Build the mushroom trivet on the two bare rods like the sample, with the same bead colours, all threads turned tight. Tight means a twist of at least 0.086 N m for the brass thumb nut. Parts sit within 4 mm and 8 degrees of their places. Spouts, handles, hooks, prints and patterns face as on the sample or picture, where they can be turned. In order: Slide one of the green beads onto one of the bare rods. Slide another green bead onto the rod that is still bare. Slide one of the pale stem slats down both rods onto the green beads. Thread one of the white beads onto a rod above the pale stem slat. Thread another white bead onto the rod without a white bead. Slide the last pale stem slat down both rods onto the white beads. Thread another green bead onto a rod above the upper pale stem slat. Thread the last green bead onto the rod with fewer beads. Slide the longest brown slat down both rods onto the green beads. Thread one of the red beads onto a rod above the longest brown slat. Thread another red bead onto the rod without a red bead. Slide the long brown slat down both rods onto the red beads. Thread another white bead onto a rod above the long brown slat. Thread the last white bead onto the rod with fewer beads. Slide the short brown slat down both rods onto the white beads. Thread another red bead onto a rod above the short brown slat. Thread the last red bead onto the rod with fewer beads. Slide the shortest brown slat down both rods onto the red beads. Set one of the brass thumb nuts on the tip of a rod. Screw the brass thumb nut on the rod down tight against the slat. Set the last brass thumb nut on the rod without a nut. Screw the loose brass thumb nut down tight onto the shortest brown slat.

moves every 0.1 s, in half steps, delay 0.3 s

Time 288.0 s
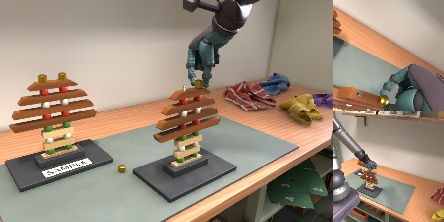C520 R523539410500600500459500591000t506537624i525556625m506545572r490541564l478540559e561417337

Rt506503498i496498499
Rt505503498
Rt503494501i498506501
Rt502491501i498509501
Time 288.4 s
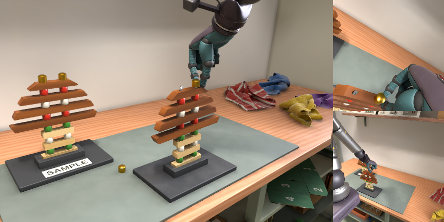C520 R523538410500600500459500591000t514538623i519555624m506545572r490541564l478540559e561417337

Rt501490501i498510501
Rt498493501i502507501
Rt492499500i507502500
Rt487503500i512497500
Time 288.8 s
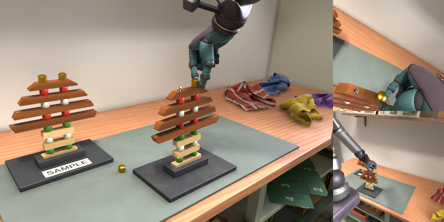C520 R523539410500600500459500591006t517532624i515561625m506545572r490541564l478540559e561417337

Rt487507500i512494500
Rt493507500i507493500
Rt500508500i500492499
Rt506509499i496491498
